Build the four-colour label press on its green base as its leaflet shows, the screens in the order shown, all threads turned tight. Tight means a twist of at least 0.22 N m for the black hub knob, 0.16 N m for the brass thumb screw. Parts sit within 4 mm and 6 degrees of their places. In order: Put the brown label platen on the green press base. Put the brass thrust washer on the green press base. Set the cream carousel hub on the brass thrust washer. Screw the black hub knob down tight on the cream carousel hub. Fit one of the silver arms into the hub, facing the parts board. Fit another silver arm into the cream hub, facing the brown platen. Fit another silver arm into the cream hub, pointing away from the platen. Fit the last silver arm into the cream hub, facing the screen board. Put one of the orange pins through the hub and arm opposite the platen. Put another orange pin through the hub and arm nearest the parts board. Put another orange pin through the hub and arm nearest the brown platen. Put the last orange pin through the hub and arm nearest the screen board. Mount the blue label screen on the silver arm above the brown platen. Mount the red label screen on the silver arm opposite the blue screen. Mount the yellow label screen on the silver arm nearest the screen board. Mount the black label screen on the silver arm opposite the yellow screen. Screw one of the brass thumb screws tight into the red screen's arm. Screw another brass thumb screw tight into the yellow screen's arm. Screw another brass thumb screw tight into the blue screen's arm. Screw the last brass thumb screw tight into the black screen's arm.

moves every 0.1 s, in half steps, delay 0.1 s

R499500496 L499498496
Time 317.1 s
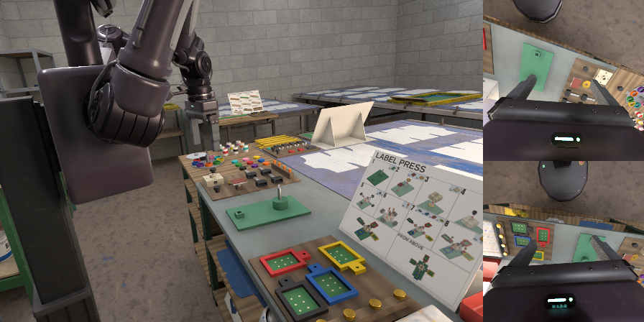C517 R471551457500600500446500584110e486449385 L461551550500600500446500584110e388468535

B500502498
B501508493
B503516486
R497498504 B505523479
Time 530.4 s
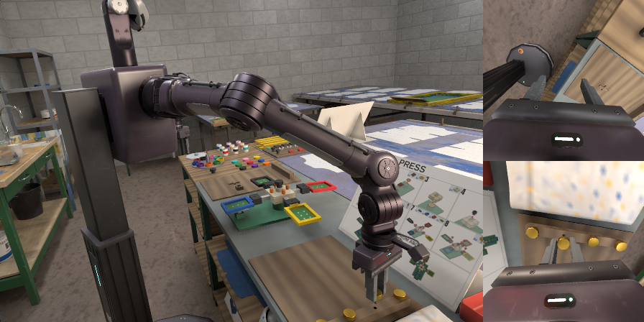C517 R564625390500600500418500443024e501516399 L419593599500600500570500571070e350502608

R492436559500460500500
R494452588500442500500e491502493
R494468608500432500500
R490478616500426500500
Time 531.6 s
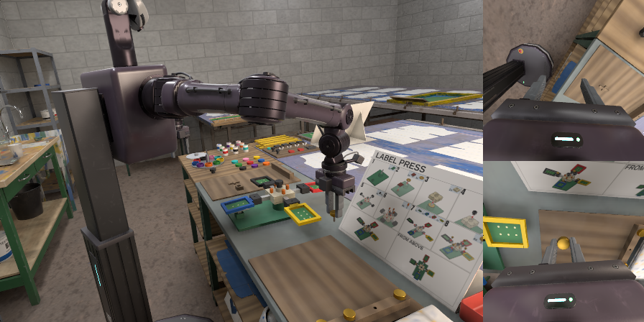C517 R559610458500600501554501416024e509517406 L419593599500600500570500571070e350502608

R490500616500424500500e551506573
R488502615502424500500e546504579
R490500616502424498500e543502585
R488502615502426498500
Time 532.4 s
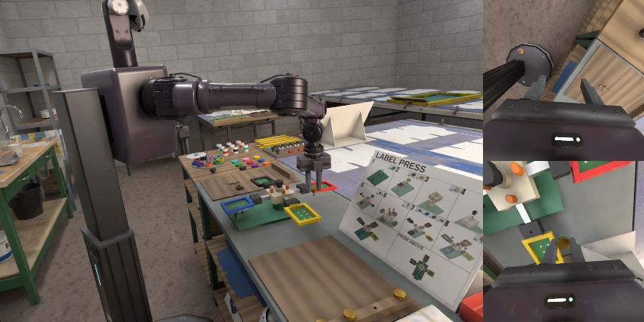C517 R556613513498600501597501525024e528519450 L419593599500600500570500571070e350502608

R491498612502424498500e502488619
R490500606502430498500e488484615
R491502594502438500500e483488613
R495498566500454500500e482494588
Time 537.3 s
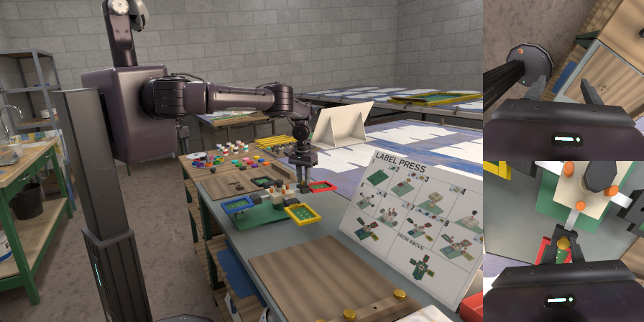C517 R554620542500600500438500579024e524526479 L419593599500600500570500571070e350502608

R498498498502566500500
R499498496502522500500
hold
R498498498500500500500
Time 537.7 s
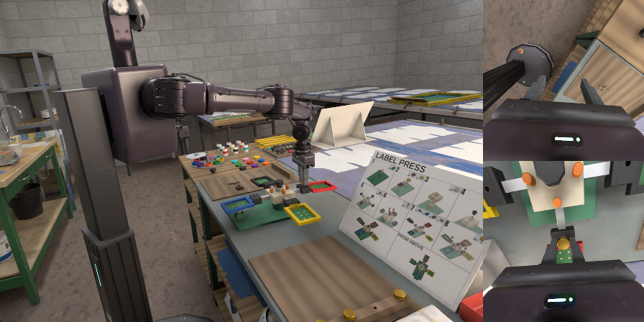C517 R554620542500600500475500597024e524527478 L419593599500600500570500571070e350502608

hold
hold
R498498498500500500510
R498498498500500500509
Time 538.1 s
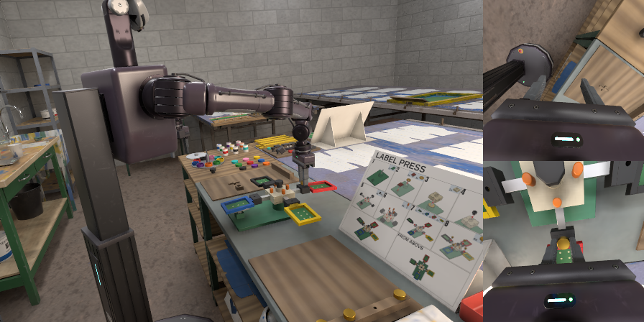C517 R554620542500600500475500597024e524527479 L419593599500600500570500571070e350502608

hold
hold
R498498498502492500500
R498500498502452500500
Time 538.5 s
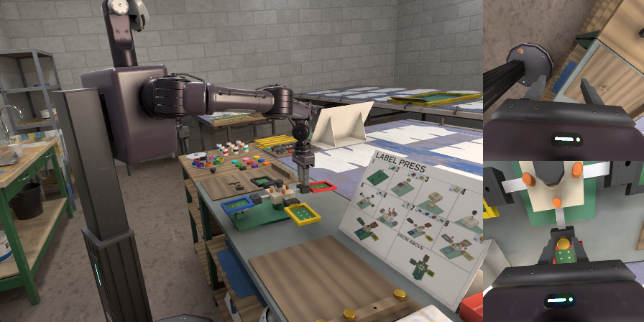C517 R554619542500600500472500596033e524527479 L419593599500600500570500571070e350502608

R499500496500410500500e498482512
R498498498500390500500
R498498498500388498500
R497500496500386498500
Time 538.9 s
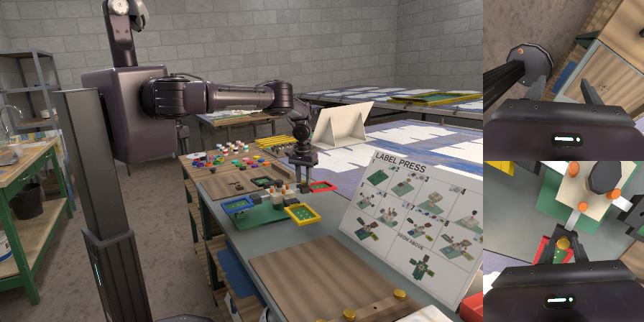C517 R554620542500600500419500559033e524524480 L419593599500600500570500571070e350502608

R499498496500386500500e496478514
R498498498500388500500
R498498498500388500500
R498500498500386500500e493476519
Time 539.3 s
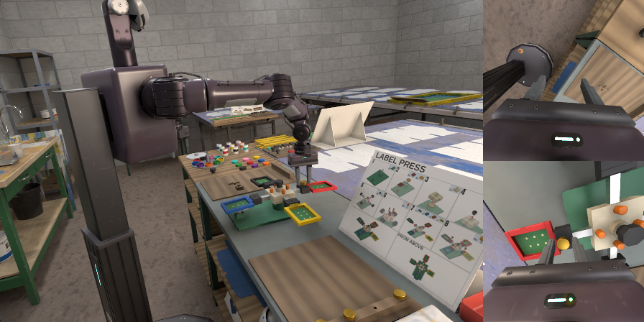C517 R554620542500600500406500466033e524518481 L419593599500600500570500571070e350502608

R498500498500386500500
R498498498500388500500e496490516
R498500498500388500500e499500510
R501500496500386500500e497504506 Le506496503
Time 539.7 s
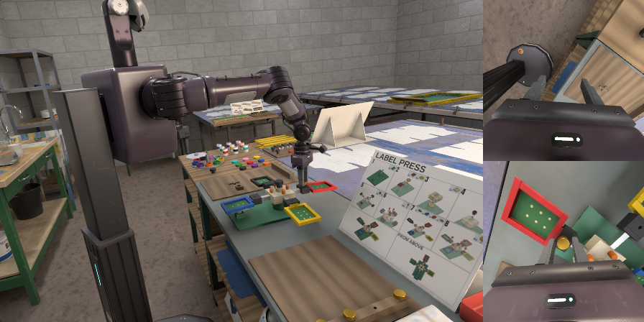C517 R554620542500600500456500410033e524515483 L419593599500600500570500571070e350502608

R501498496500386500500e497506508
R499498496502388500500e499500506
R496502497502386500500e499504506
R500498498500386498500e499504508
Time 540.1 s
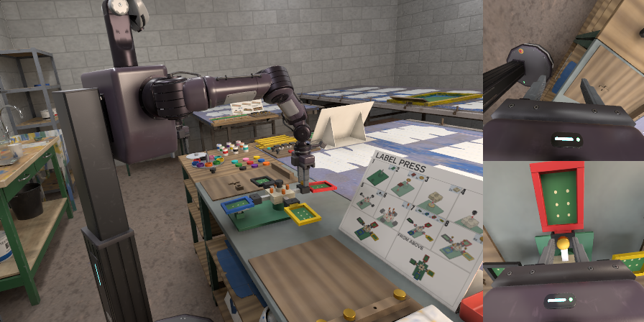C517 R554620542500600500541500409033e524515483 L419593599500600500570500571070e350502608

R498500498500386498500e499508506
R498498498500388500500
R499500496500388500500e497502508
R498498498500386500500e497508506
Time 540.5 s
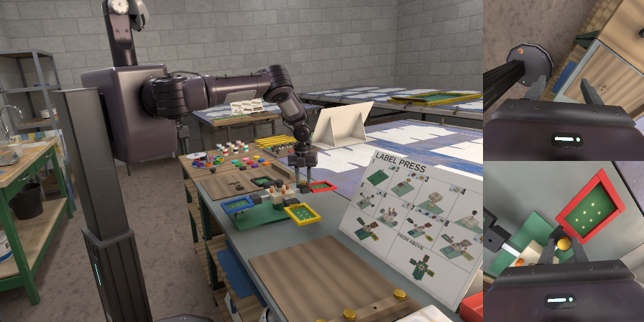C517 R554620542500600500596500472033e523514483 L419593599500600500570500571070e350501608

R499500496500386500500e497510504
R500500498500386500500e497510508
R498500498500396500481
R498498498500436500500
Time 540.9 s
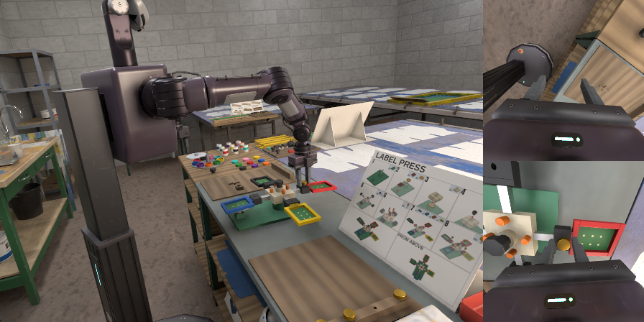C517 R554621542500600500578500563033e523514483 L419593599500600500570500571070e350501608

R498498498500478500500
hold
hold
hold
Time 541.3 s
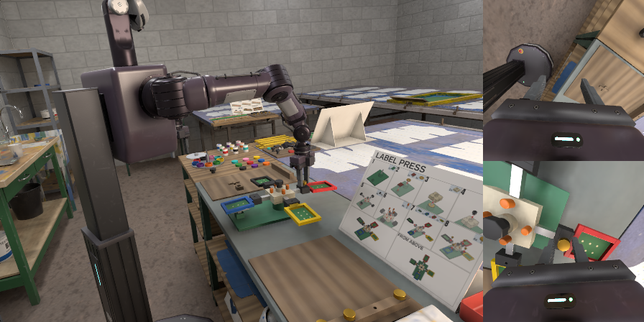C517 R554620542500600500571500570033e523514484 L419593599500600500570500571070e350501608

hold
hold
R499498496500508500500
R499498496500548500500
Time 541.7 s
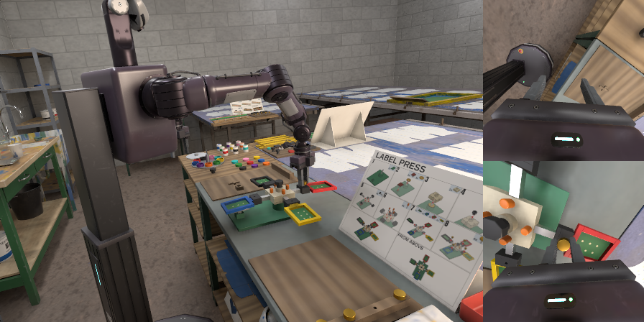C517 R554620542500600500572500569024e523514484 L419593599500600500570500571070e350501608

R498498498500594500500
R498498498502614500500
R498498498502614500500
R498498498502616500500
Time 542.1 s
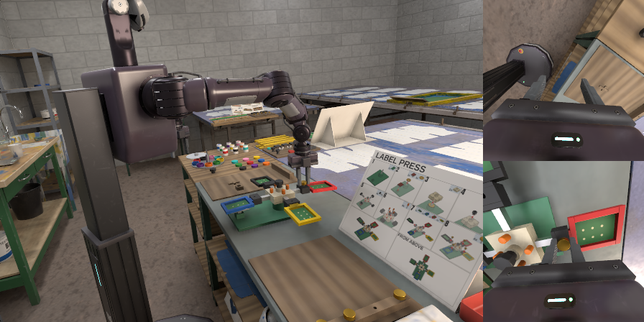C517 R554620542500600500600500496024e524519481 L419593599500600500570500571070e350501608

R498498498500616500500
R498500498500616500500
R498500498500616500500
R498498498502616500500
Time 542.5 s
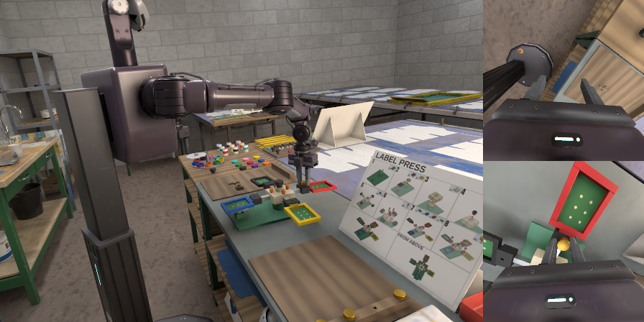C517 R554620542500600500568500426024e524523480 L419593599500600500570500571070e350501608

R496498497502614500500
R498498498500616500500e495508505
R498500498500616500500e497496510
R498498498500616500500
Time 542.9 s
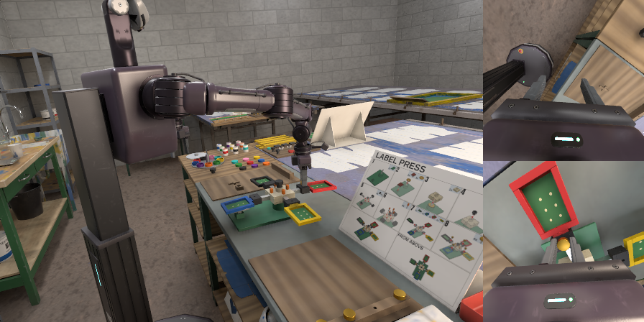C517 R554620542500600500475500403024e524526479 L419593599500600500570500571070e350502608

R498498498500616500500e497504510
R498500498500616500500e497498510
R498500498500616498500e497500506
R498500498500616498500e497500506
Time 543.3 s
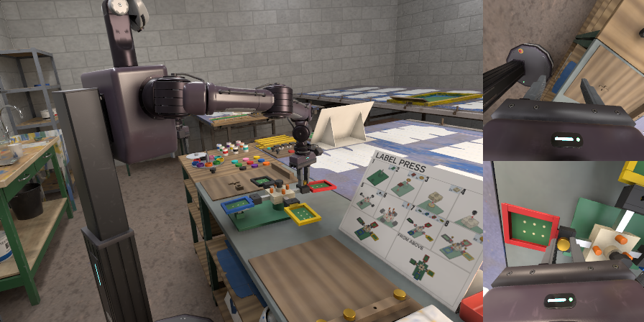C517 R554620542500600500414500449024e524527479 L419593599500600500570500571070e350502608

R498500498500616500500
R498500498502616500500e499504506
R498500498500616498500e497496506
R501498496500616498500
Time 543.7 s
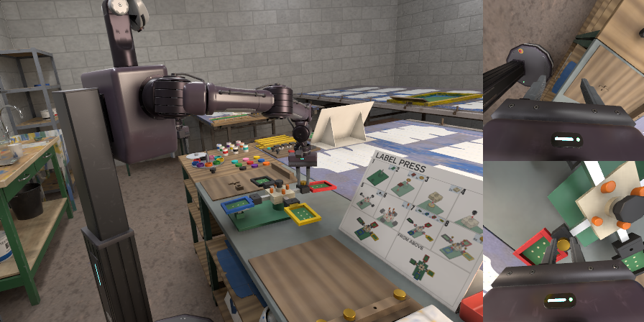C517 R554621542500600500406500535024e524527479 L419593599500600500570500571070e350502608

R498498498500616500500e495504505
R499498496500616500500
R498496498500608498510
R498498498500568500508
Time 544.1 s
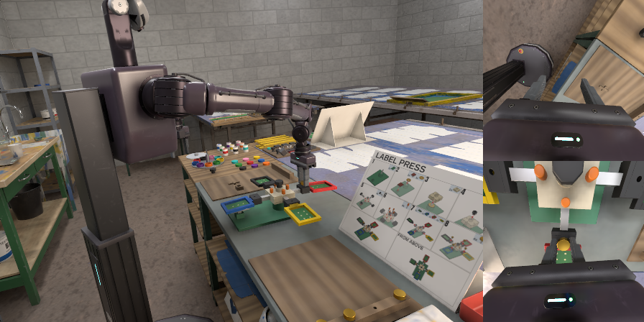C517 R554621542500600499467501594024e524528479 L419593599500600500570500571070e350501608

R498498498502522500500
hold
R499498496500500500500
hold
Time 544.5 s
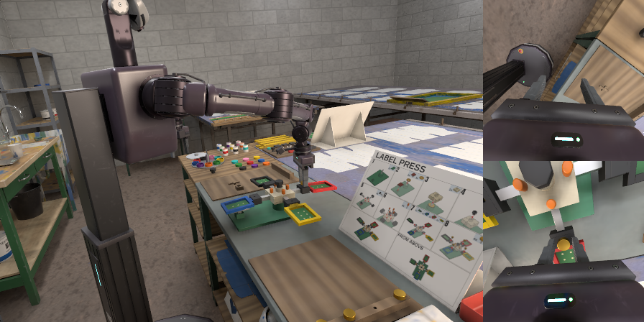C517 R554620542500600500487500599032e524530478 L419593599500600500570500571070e350501608

hold
hold
R498498498500452500500e499486510
R498498498500402500500
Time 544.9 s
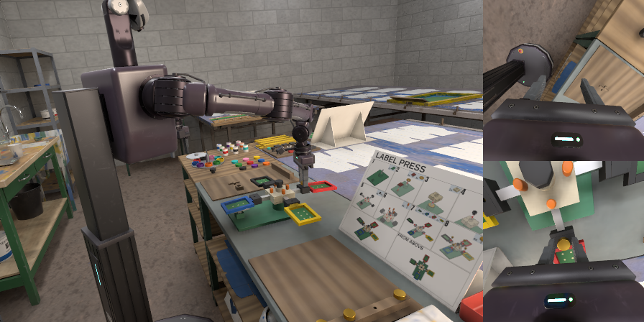C517 R554621542500600500472500596032e524528479 L419593599500600500570500571070e350502608

R498496498500388500500
R498498498500388500500
R498498498502386500500
R498498498500386500500e496478512
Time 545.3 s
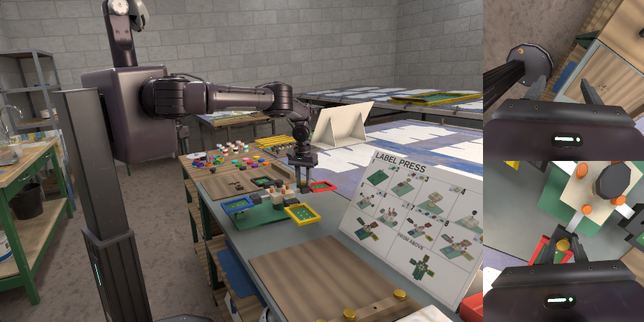C517 R554620542500600500409500540032e524524480 L419593599500600500570500571070e350502608

R499498496500386500500
R498498498500386500500
R498498498500388500500e494478515
R498498498500388500500
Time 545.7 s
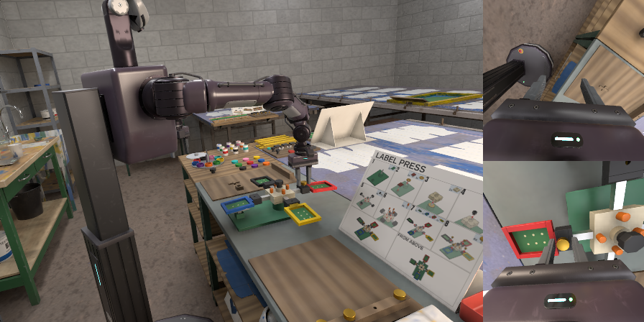C517 R554620542500600500410500456032e524519481 L419593599500600500570500571070e350502608

R498498498502386500500
R498500498502386500500
R498498498500388500500e496494514
R500498498500388498500 Le506496503
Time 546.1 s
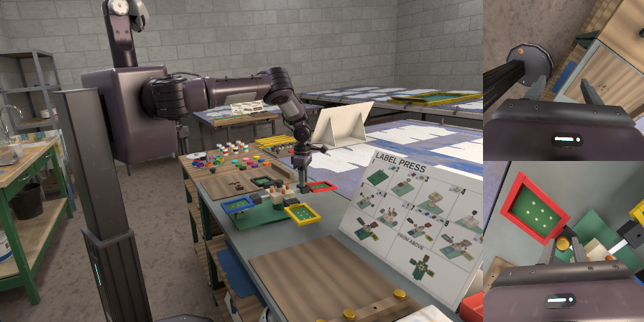C517 R554620542500600500476500403032e523515483 L419593599500600500570500571070e349502608

R499498496500386498500e497500506
R498498498500386500500e499514504
R499502494500388500500e497514504 Le508500501
R500496498502386500500e497502504
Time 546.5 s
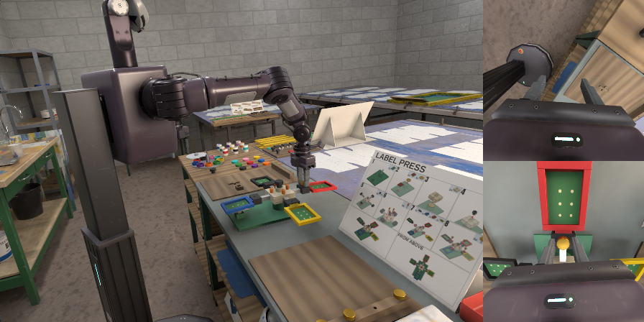C517 R554621542500600500550500413032e523515483 L419594599500600500570500571070e350502608

R498498498500386500500e496498512
R497502496500386500500e497502510
R498498500500388500500e497508508
R500498498500388500500e497510508
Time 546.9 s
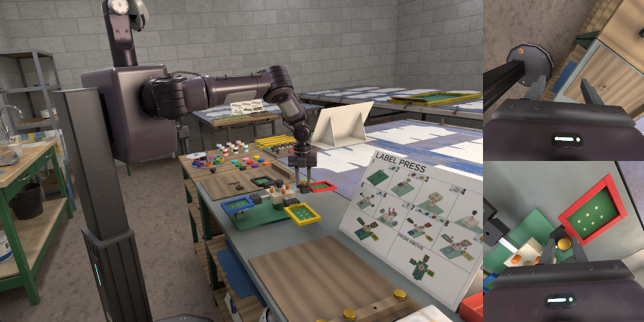C517 R554620542500600500598500483032e523514483 L419593599500600500570500571070e350502608

R498498498500386500500e497502510
R501496496500394500481e497500510
R499498496500434500500
hold
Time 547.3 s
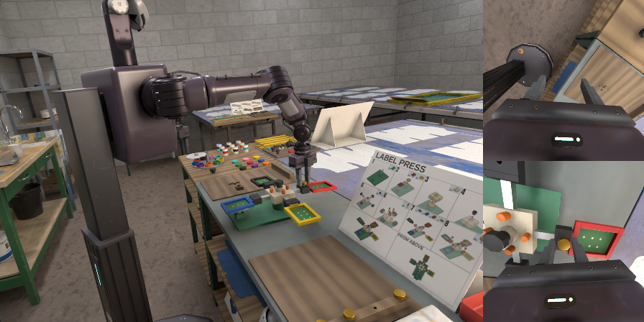C517 R554620542500600500581500558032e523514483 L419593599500600500570500571070e350501608

R498500498
R498500498500508500500
R498500498500550500500
R498500498502594500500
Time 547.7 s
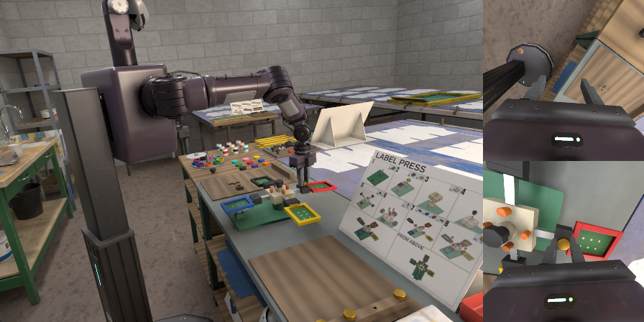C517 R554620542500600499583500555024e523514483 L419593599500600500570500571070e350501608

R498500498502614500500
R498500498500618500500
R499500496500616500500
R498500498502616500500
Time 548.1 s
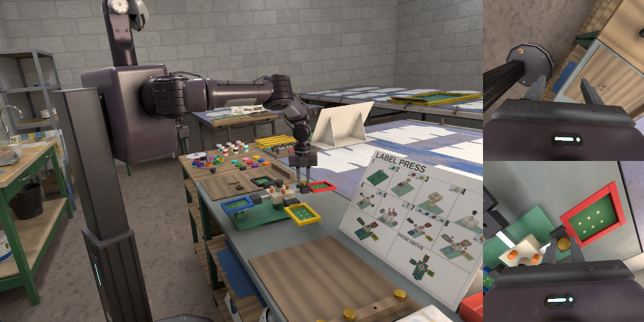C517 R554620542500600499596500473024e524520482 L419593599500600500570500571070e350501608

R498500498502616500500
R498500498500616500500
R498500498500618500500
R498500498502618500500e498514500
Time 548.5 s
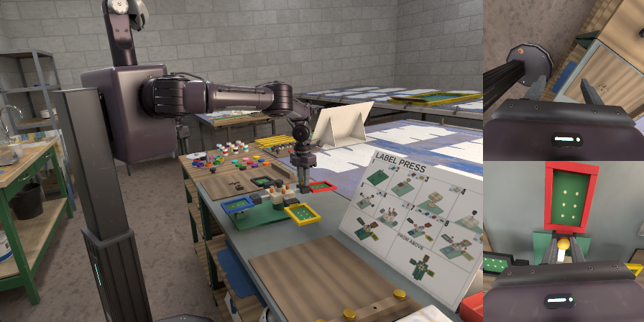C517 R554620542500600500539500408024e524525480 L419593599500600500570500571070e350501608

R498500498502616500500e499504504
R498500498500616500500e497500510
R498500498500616500500
R498500498502616498500e500502502
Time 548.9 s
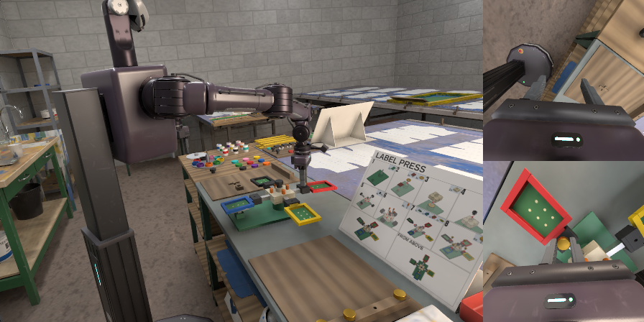C517 R554620542500600499452499412024e524527480 L419593599500600500570500571070e350502608

R498500498502618498500e501494506
R498500498500616500500
R498500498500616500500e495504505
R498500498500616498500e497498504
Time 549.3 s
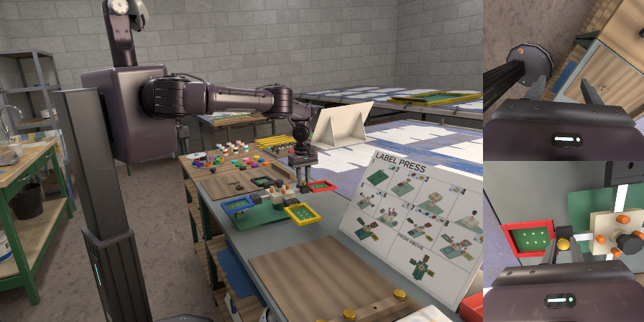C517 R554620542500600500402499483024e524527479 L419593599500600500570500571070e350502608

R499498496500616498500e499502506
R498498498500618500500e495502507
R498498498502616500500e499500508
R498498498500608500510e495500505
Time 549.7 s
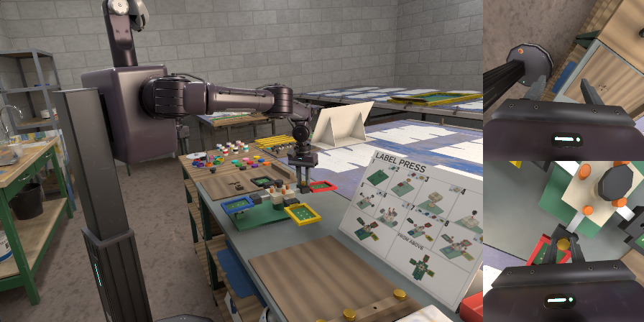C517 R554620542500600500433500574024e524527479 L419593599500600500570500571070e350502608

R498498498500568500508
hold
hold
hold
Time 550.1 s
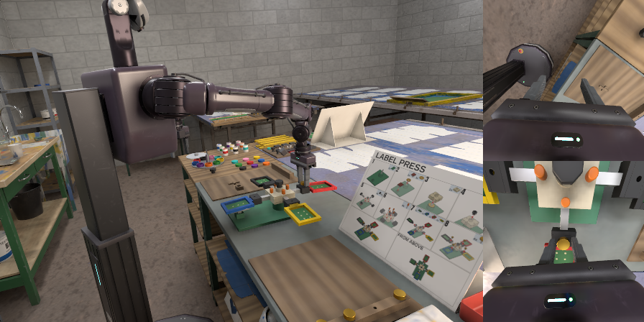C517 R554620542500600500458500591034e524527479 L419593599500600500570500571070e350502608

hold
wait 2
R499498496500452500500
R499498496500404500500
R498498498502388500500e500480512
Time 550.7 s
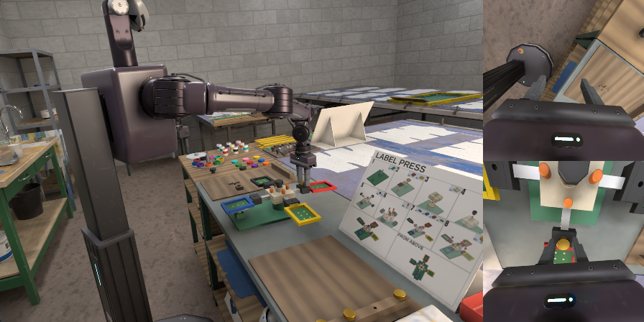C517 R554620542500600500444500583032e524526479 L419593599500600500570500571070e350502608

R498498498500388500500
R498498498500388498500
R498500498500386500500e494480513
R499498496500386500500
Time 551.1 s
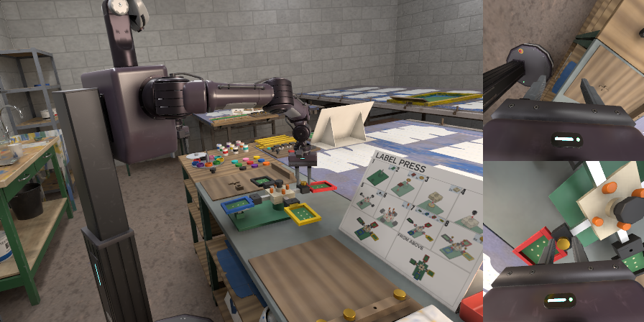C517 R554621542500600500400500501032e524520481 L419593599500600500570500571070e350502608

R498498498500386500500
R498498498500388500500e493476519
R498498498500388500500
R498498498500386500500e494492513
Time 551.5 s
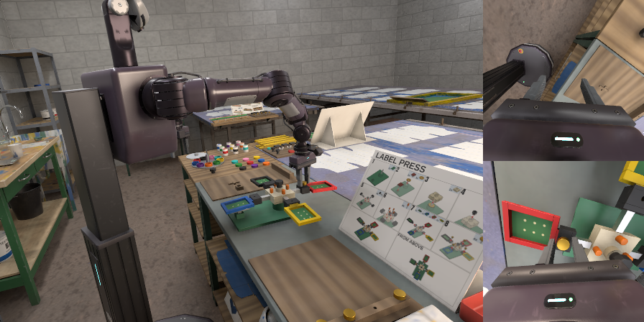C517 R554620542500600500435500424032e523515483 L419593599500600500570500571070e350502608

R498500498502386500500e499502506
R501498496502388500500e500506502
R501498496500388500500e497510506
R499500496500386500500e497508508
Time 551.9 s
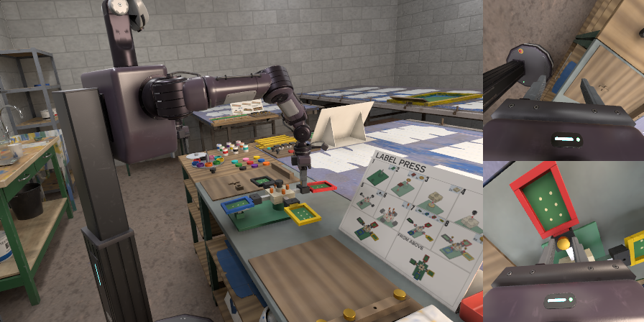C517 R554620542500600500506500400032e524515483 L419593599500600500570500571070e350502608

R498498498500386500500e497504510
R498496498500388498500e495498507
R498500498502386500500e497504506
R500498498502386500500e499506504
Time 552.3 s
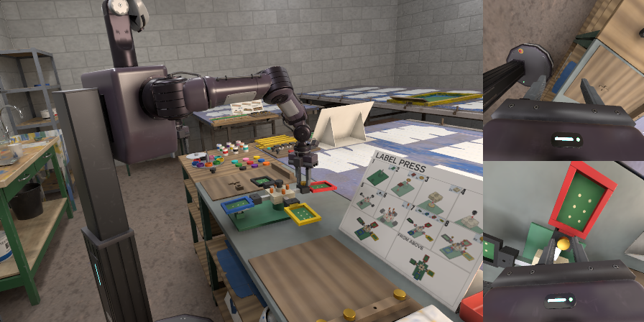C517 R554620542500600500580500440032e523515483 L419593599500600500570500571070e350502608

R499500496500386500500e499506508
R498498498500388500500e497504510
R498498498500388500500e499504510
R498498498500386500500e495502509
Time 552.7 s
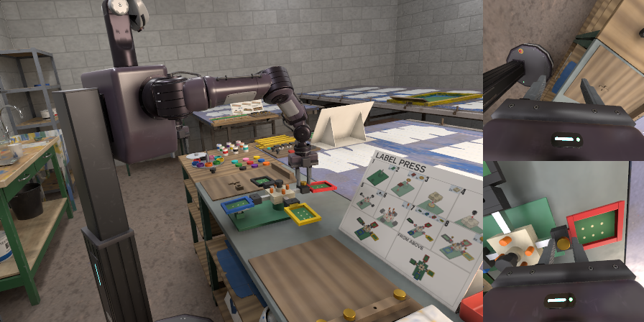C517 R554620542500600500597500523032e523515483 L419593599500600500570500571070e350502608

R497500496500394500481
R498498498500434500500
hold
hold
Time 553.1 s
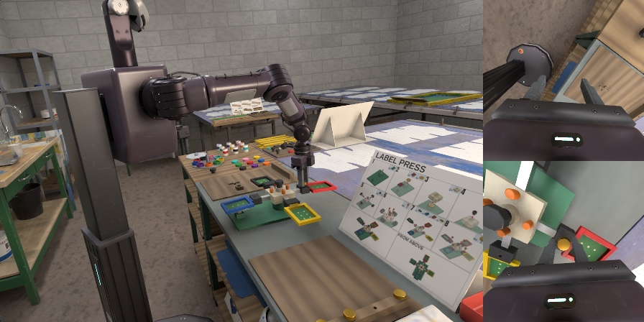C517 R554620542500600500557500582026e523513484 L419593599500600500570500571070e350502608

hold
hold
R499500496500508500500
R499500496500550500500
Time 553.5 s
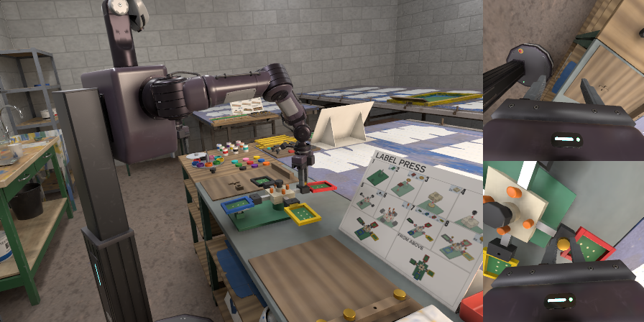C517 R554620542500600500559500581024e523513484 L419593599500600500570500571070e350502608

R499500496500594500500
R498500498502612500500
R498500498502616500500
R498500498500616500500
